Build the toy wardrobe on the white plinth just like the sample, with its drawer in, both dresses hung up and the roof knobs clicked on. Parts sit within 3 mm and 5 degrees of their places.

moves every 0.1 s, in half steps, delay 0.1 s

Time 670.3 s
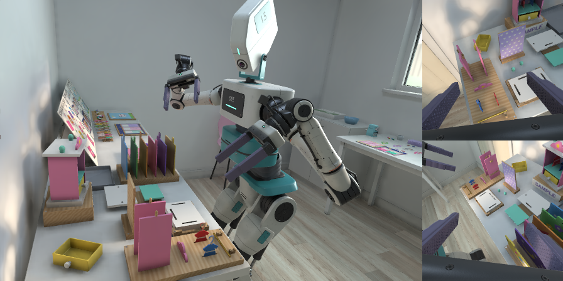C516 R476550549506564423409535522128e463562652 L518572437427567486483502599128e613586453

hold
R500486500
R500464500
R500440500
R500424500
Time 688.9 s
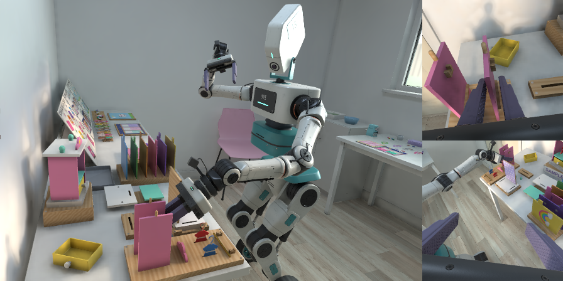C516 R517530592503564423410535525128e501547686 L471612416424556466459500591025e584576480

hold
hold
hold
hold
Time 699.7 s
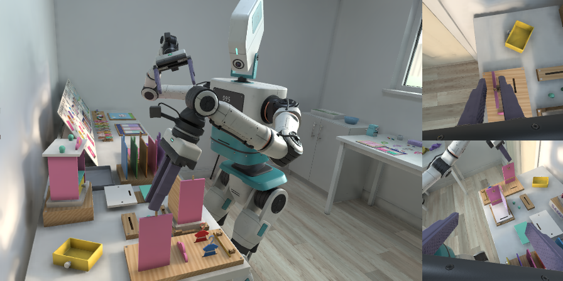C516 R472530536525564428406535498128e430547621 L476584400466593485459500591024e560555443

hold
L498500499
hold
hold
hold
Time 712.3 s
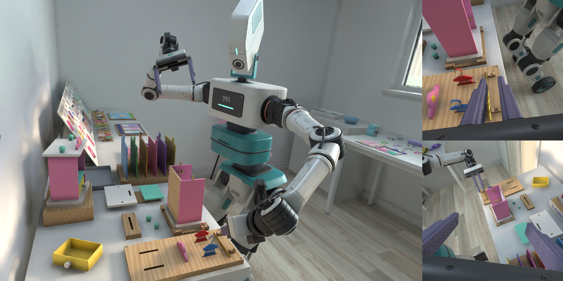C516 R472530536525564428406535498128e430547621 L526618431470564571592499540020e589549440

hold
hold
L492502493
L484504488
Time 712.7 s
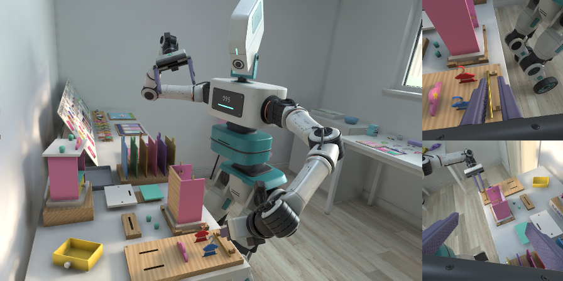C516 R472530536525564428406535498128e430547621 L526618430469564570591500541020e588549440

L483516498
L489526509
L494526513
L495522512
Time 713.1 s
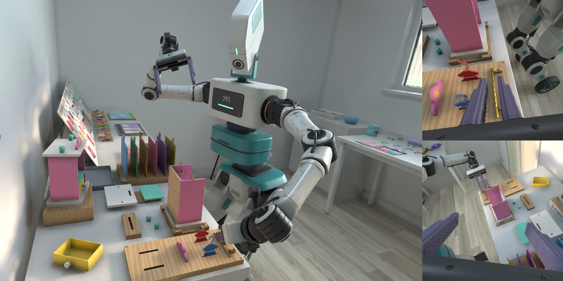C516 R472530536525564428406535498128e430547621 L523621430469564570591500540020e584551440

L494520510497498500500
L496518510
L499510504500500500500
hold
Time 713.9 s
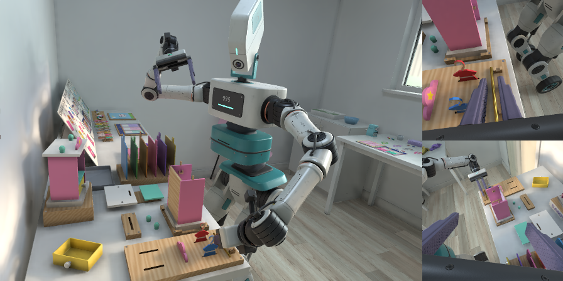C516 R472530536525564428406535498128e430547621 L522626433469564570591500541020e585552440

hold
hold
hold
hold
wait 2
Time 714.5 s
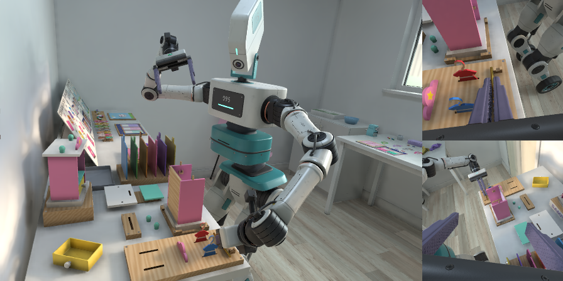C516 R472530536525564428406535498128e430547621 L522626433469565570591500541005e585552440

hold
L500484500
L502468501
L504452511
L504442525
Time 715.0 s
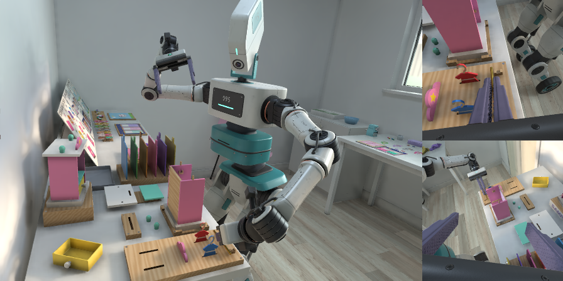C516 R472530536525564428406535498128e430547621 L522623433469565570591500541005e587551440

L504432544e557464508
L505424558e565464511
L504422565
L499422568
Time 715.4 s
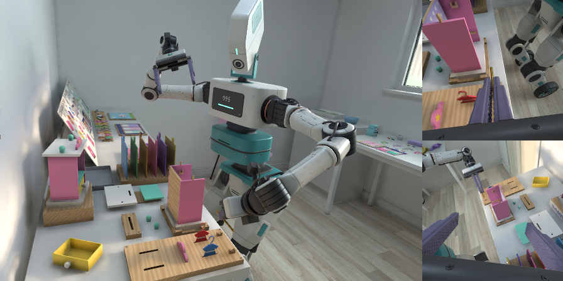C516 R472530536525564428406535498128e430547621 L523608442469565569591500541005e599543442

L489424567
L479426567
L466430563
L451436558
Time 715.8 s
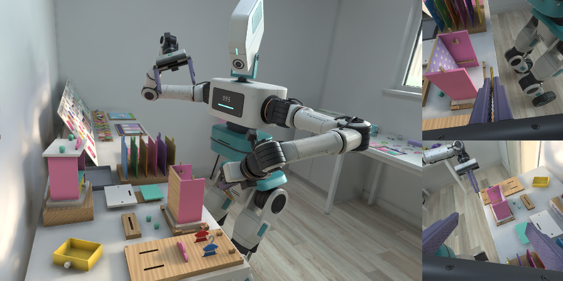C516 R472530536525564428406535498128e430547621 L521592456469565569591500541005e608541445

L432452550
L417468537
L411486523e424482481
L412498513e423484485
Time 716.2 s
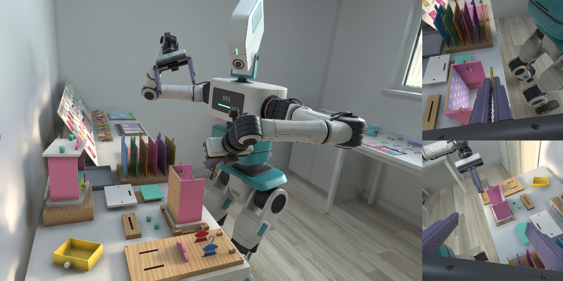C516 R472530536525564428406535498128e430547621 L507581467470565570591500540005e599538442

L429506505e438492491
L452508500e459498496
L477504499e480496498
Le497498500
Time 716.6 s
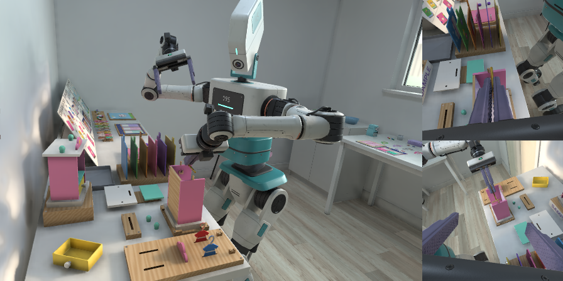C516 R472530536525564428406535498128e430547621 L491581469470564570591499540005e585536440

L500500497
hold
hold
L500508500
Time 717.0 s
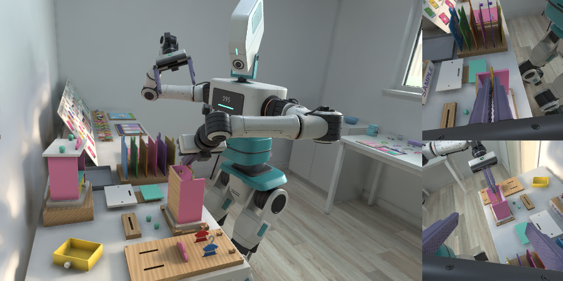C516 R472530536525564428406535498128e430547621 L491581469469564570591500541005e584535440

L500514500
L498516499
L500516497
L501522498
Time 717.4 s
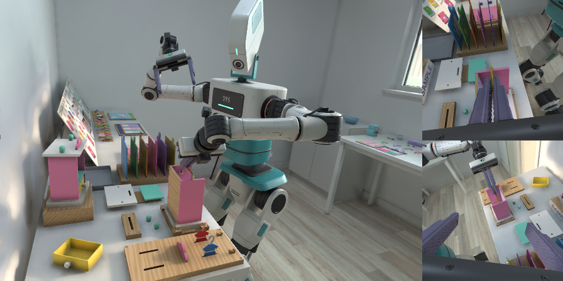C516 R472530536525564428406535498128e430547621 L490584469469564570591500541005e584536440

L500528500
L500530500
L500530500
L500528500
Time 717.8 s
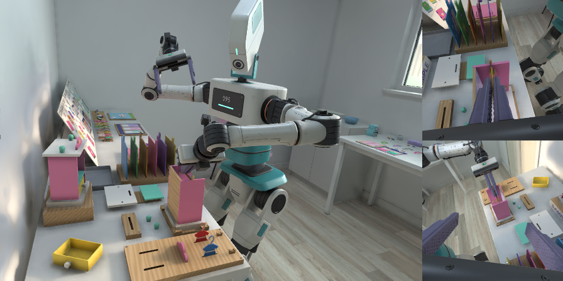C516 R472530536525564428406535498128e430547621 L490589469469564570591500541005e584538440

L500524500
L500516500
hold
hold
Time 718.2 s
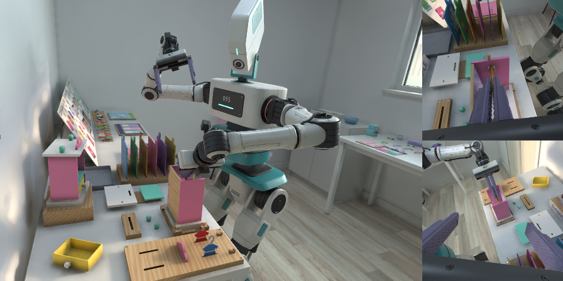C516 R473530536525564428406535498128e430547621 L490592469468564570591500541005e584540440

L501510498
L501504498497500497515
L500502500497500497513
hold
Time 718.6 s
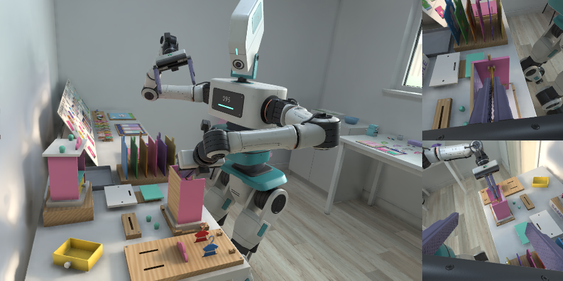C516 R472530536525564428406535498128e430548621 L490592469469564570591500541005e584540440

hold
L500500500
hold
hold
hold
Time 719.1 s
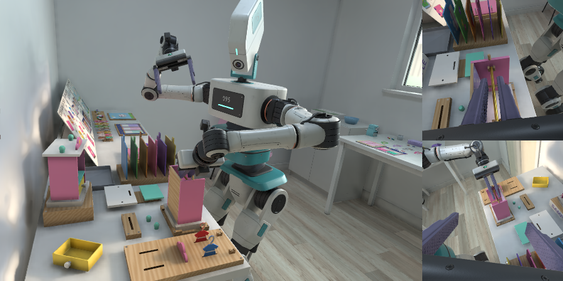C516 R472530536525564428406535498128e430547621 L490593469469565570591500541018e584539440

L502480491
L506460484
L509448481
L510444482e506476502
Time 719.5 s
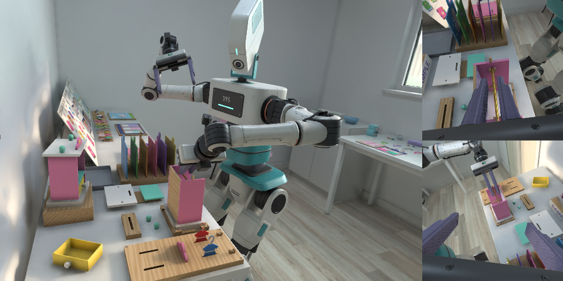C516 R472530536525564428406535498128e430547621 L491587466469565569591500541018e584538440

L505448488
L501460496
L500480500
L500494500
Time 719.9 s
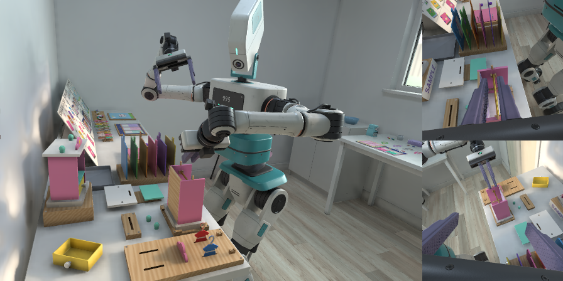C516 R472530536525564428406535498128e430547621 L492577464469565569591500541018e585534440

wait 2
B499500499
B499500492
B500500478
R499500502 B500500462
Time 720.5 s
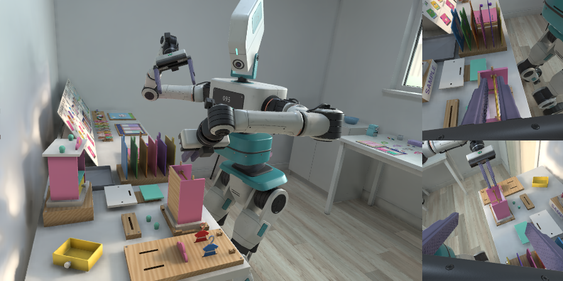C516 R472530536525564427406535499128e431547623 L492577465470565570592500540018e584534440

L496500502 B500500448
B500500438
L499500502 B500500433
B500500431
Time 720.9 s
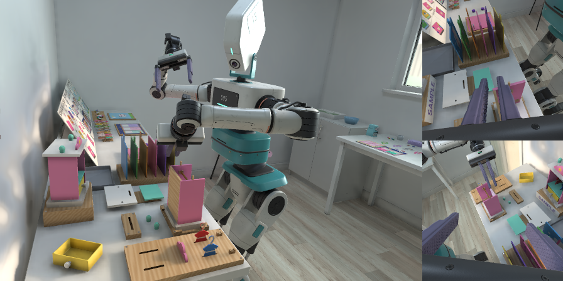C516 R468530549514564424407535513128e439547640 L476577475481565574597500526018e563534437

B500500433
B500500440
B500500450
L501500498 B500500462
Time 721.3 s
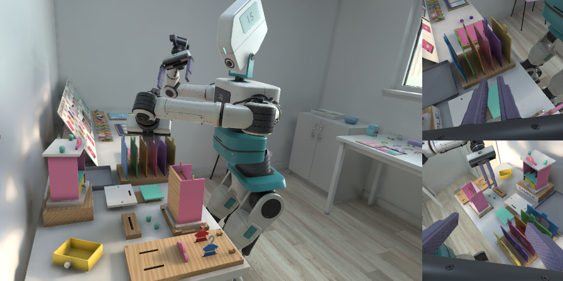C516 R465530567498564423412535531128e455547662 L458577493496565576600500506018e536534438

B500500477
L501500498
L503500497
hold
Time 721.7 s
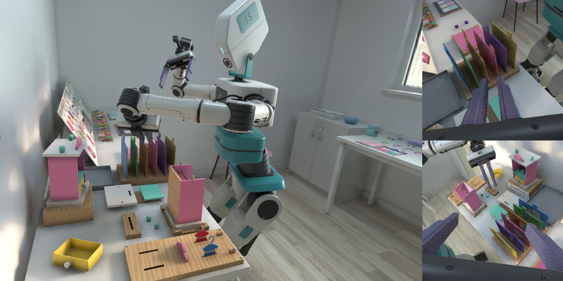C516 R464530574492564424414535538128e463547669 L452577501502565576600500498018e525534440

hold
R500500500
hold
hold
L493506486502486501500
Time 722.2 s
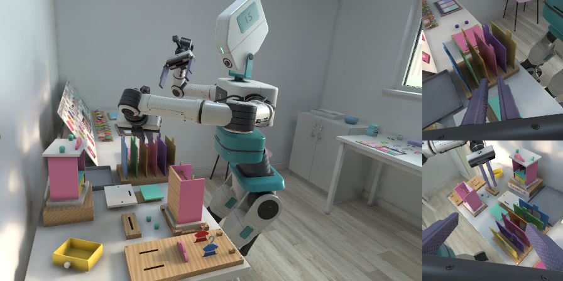C516 R464530573492564424414535538128e462547669 L452577500501565576600500498018e526534439

L484514473503470500500
L479520457506456500500
L474524448506446502500
L472528441506440502500
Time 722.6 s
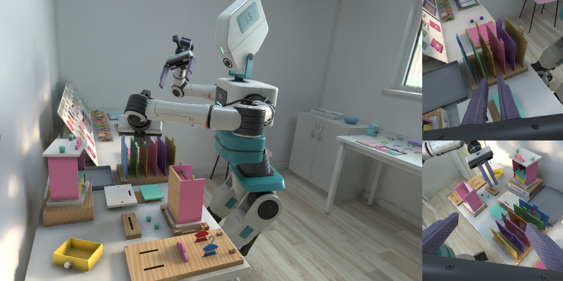C516 R464530573492564424414535538128e462547669 L449579495486563576598500518018e534536437

L470528437504438501500
L472528435503438503500
L473528434503438503500
L474530432502436501500
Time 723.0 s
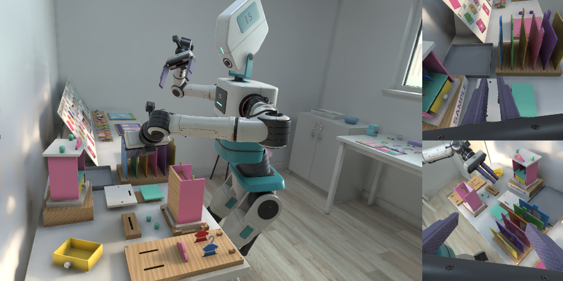C516 R464530573492564424414535538128e462547669 L443586481452560564580500561018e550541434

L474530432500438500540
L476526434498442499540
L479526436497444497540
L483526440498446496540
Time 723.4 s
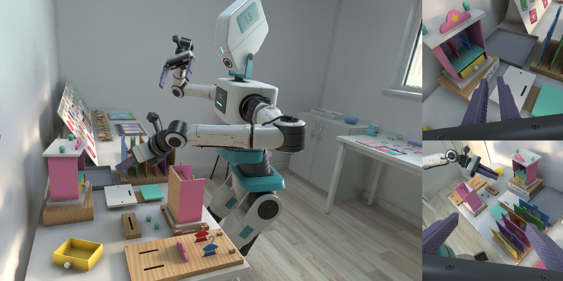C516 R464530573492564424414535538128e462547669 L437592466428560535544500590024e560543434

L486526440498446496540
L486526437500446494540
L486528431501442493540
Re498500499 L485528429501438490540e448488499
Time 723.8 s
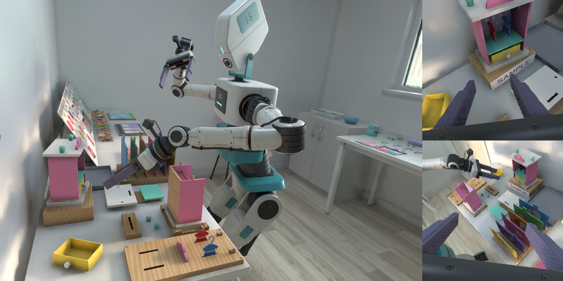C516 R464530573492564424414535538128e462547669 L434598453423563504505500600077e559543434

L487528427501436490531
L488528428502436489500
L493532432505438486500
L493530435508440485500
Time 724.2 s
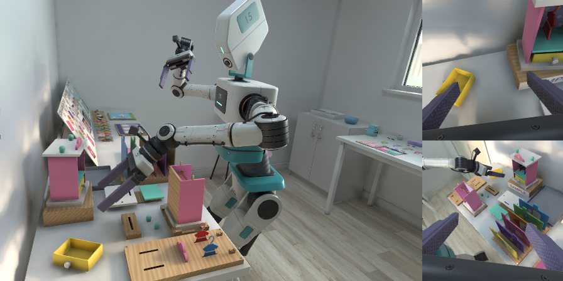C516 R464530574492564424414535538128e462547669 L432604440431568475465499594128e546541434

L496532438510440485500e416490520
L497532439512440486500
L496530441513440488500
L496530446518442489500
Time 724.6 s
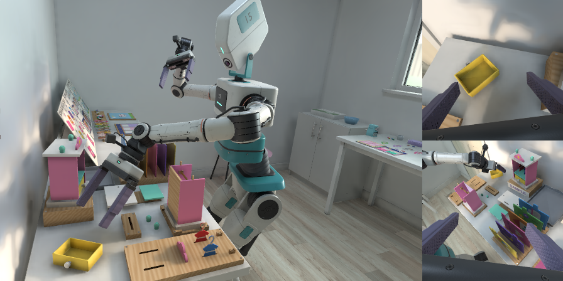C516 R464530574492564424414535538128e462547669 L430611424460578452423500564128e528540438

L495528451518444492500
L496526456515452495500
L496520468511464496500
L500510479507476498500
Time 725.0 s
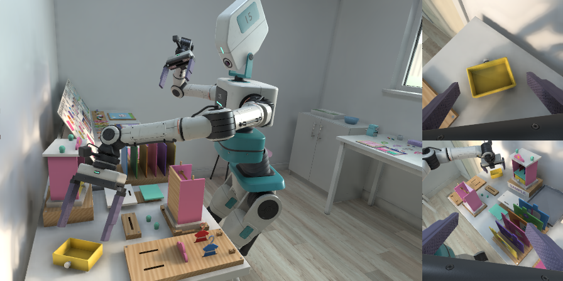C516 R464530574492564424414535538128e462547669 L429618413486587452404500527128e512542446

L499504492
L500502497500498500500
hold
hold
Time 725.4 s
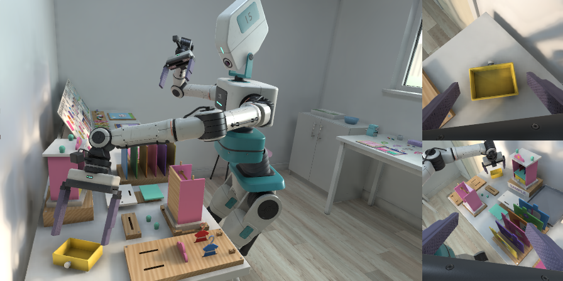C516 R464530573492564424414535538128e462547669 L429619411492588454401500516128e507544449

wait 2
L500498497
hold
L498500499
hold
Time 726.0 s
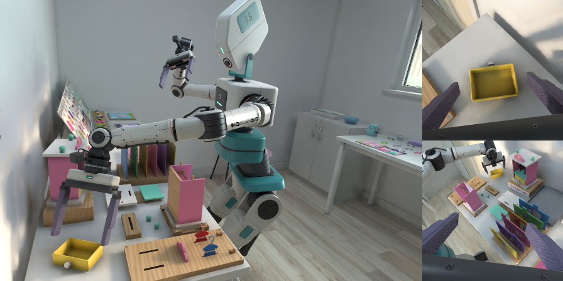C516 R464530573492564424414535538128e462548669 L429619410492588454401500517128e507544449

hold
L500518500
L501536498
L501540496
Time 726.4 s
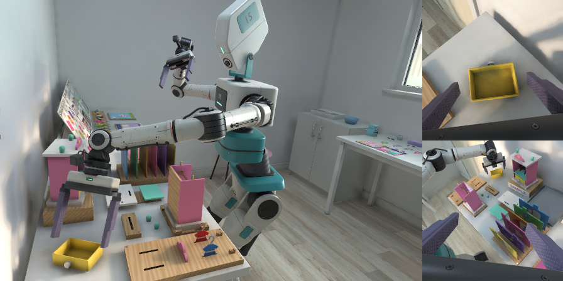C516 R464530574492564424414535538128e462548669 L429622410492588454401500517128e507545449

L500534494
L497526495
L498522496
L500512497
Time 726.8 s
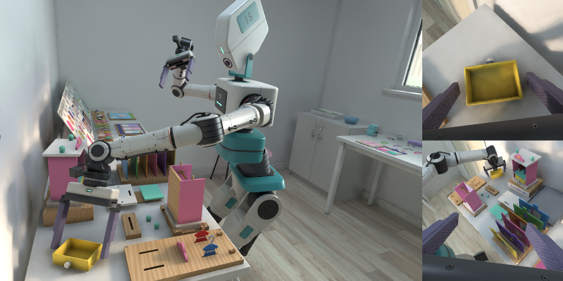C516 R464530574492564424414535538128e462548669 L429629409492588454401500517128e505548450

hold
L500500500
hold
L500502500500500500460
L500500500500500500460
L500500500500500500460
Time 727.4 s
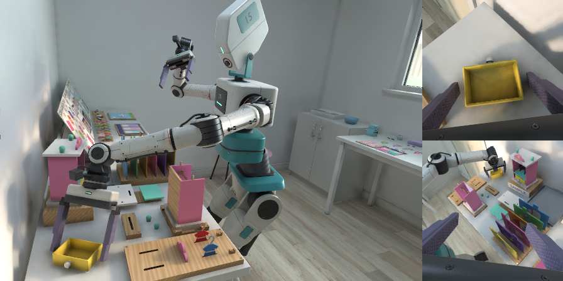C516 R464530573492564424414535538128e462548669 L429630409492588454401500517128e505549451

hold
L500500500500500500465
hold
hold
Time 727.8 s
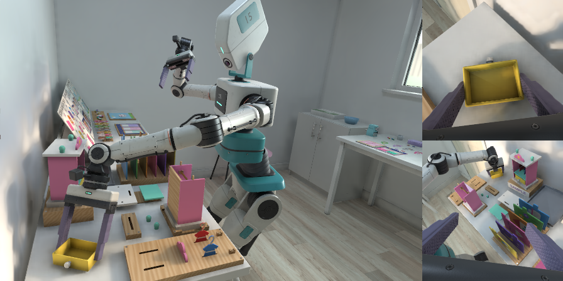C516 R464530573492564424414535538128e462548669 L429630409492588454401500517097e505549451

hold
L500482500
L499466502500504500500
L498460506500514500500
L495464512500526500500
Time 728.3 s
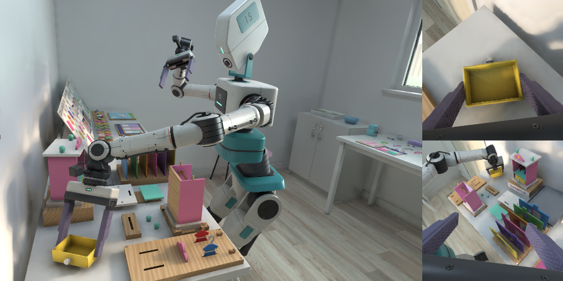C516 R464530573492564424414535538128e462548669 L428626409492588454402500518097e506548450

Re500500500 L496470523500540500500e541474472
L497474534501552498500
L500476540501560498500
L503480542502562501500
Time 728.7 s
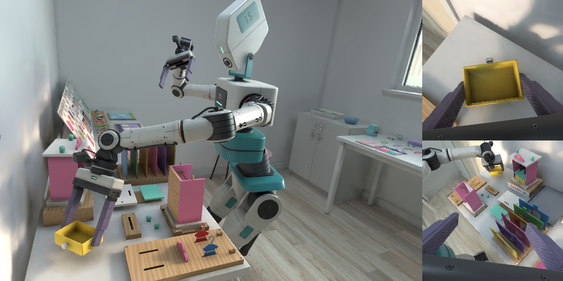C516 R464530573492564424414535538128e462548669 L428620413481588457409500540097e515542444

L503482545502562501500
L504482546501560498500
L506484548501560498500
L509486548500562500500
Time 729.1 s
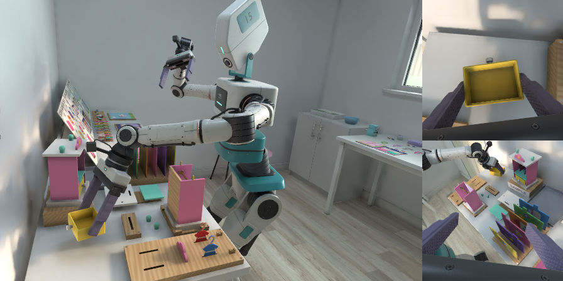C516 R464530573492564424414535538128e462548669 L428615424462588472441500581097e527541438

L510486546500562500500
L512486547503562500500
L513488549501562498500
L513488549500562500500
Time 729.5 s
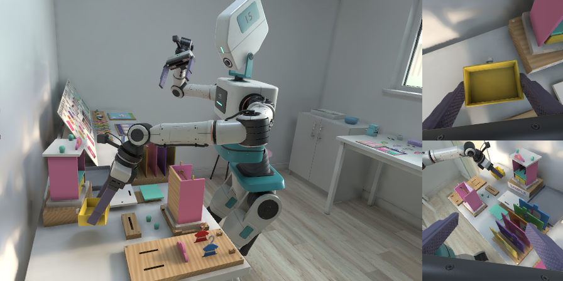C516 R464530573492564424414535538128e462548669 L430612433454588490479500598097e536542436

L516488549500562500500
Re500498500 L516488549500562500500e503496500
L519490548501562498500e496494502
L519490548500562500500
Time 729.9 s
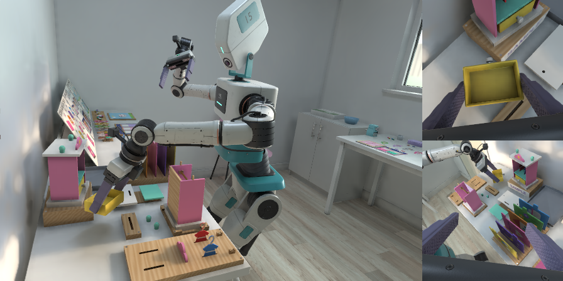C516 R464530573492564424414535538128e462547669 L434609445455588515531500595097e539542435

L520490547500562500500
L522492548500562500500
L523492547500562500500
L524492545500562500500
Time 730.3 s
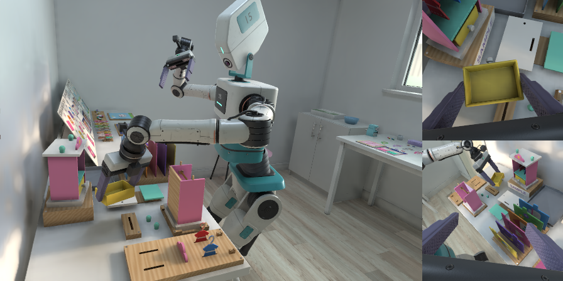C516 R464530573492564424414535538128e462547669 L438607455467588533571500570097e536542436

L524492545501562498500
L526494544501562498500
L526494544500562500500
L525494541499562502500e459492517
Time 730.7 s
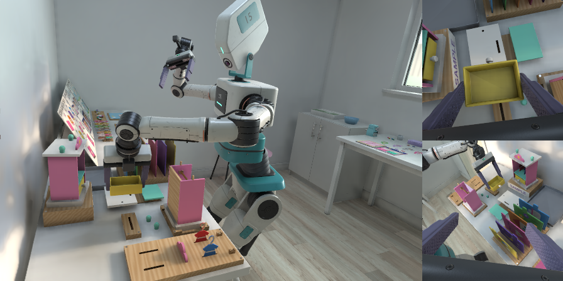C516 R464530573492564424414535538128e462547669 L444605465486588545595499530097e528542438

L527496539500562500500
L527496539500560500500
L529498539498560499500
L528496538498562499500
